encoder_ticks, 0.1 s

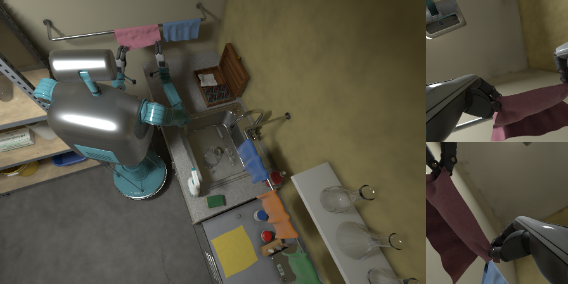R joints 30 22 -41 90 43 52 -23, 549 -109 333, 88 32 36, -35 -8 93, 0, tips 15 40 125, 22 49 125, 5 47 125. L joints 8 4 -34 107 26 44 -48, 455 58 326, 93 -3 36, 36 9 -93, 0, tips 14 -56 118, 25 -53 125, 4 -54 125. Torso joints 410. Base. Camera -442 -459 1278, 42 -7 -91, 16 -98 15
2393,2300,1583,3076,2543,2639,1783,0,15,40,125,22,49,125,5,47,125,2134,2089,1663,3263,2341,2554,1499,0,14,-56,118,25,-53,125,4,-54,125,410,0,0,2048

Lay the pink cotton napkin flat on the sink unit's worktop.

2343,2331,1626,3191,2587,2547,1729,0,19,75,107,18,27,113,5,35,119,2087,2051,1659,3344,2352,2471,1453,0,18,-69,111,19,-35,116,5,-43,120,410,0,0,2048
